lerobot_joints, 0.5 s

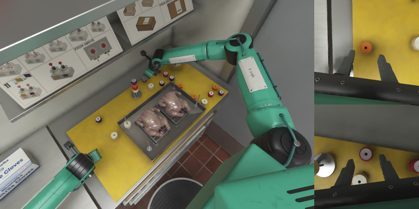R joints 93 46 -119 77 -87 40 13, 755 -351 67, 40 14 -91, 33 -94 0, 52. L joints 83 47 -105 119 -129 66 73, 560 175 78, 42 -8 -91, -18 -98 0, 48. Torso joints 745. Base. Camera 212 73 856, 38 -36 -86, -69 -72 0
{"right_j1.pos": 93.4, "right_j2.pos": 45.5, "right_j3.pos": -119.0, "right_j4.pos": 76.8, "right_j5.pos": -87.2, "right_j6.pos": 40.1, "right_j7.pos": 13.4, "right_grip.pos": 47, "left_j1.pos": 83.3, "left_j2.pos": 47.1, "left_j3.pos": -104.7, "left_j4.pos": 119.0, "left_j5.pos": -128.7, "left_j6.pos": 65.7, "left_j7.pos": 72.6, "left_grip.pos": 44, "t1.pos": 745.5, "forward.pos": 0.0, "left.pos": 0.0, "turn_left.pos": 0.0}

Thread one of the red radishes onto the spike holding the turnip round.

{"right_j1.pos": 89.9, "right_j2.pos": 41.9, "right_j3.pos": -119.4, "right_j4.pos": 71.3, "right_j5.pos": -85.5, "right_j6.pos": 37.2, "right_j7.pos": 11.6, "right_grip.pos": 47, "left_j1.pos": 83.3, "left_j2.pos": 47.1, "left_j3.pos": -104.7, "left_j4.pos": 119.1, "left_j5.pos": -128.8, "left_j6.pos": 65.7, "left_j7.pos": 72.7, "left_grip.pos": 44, "t1.pos": 746.0, "forward.pos": -0.1, "left.pos": 0.0, "turn_left.pos": 0.0}
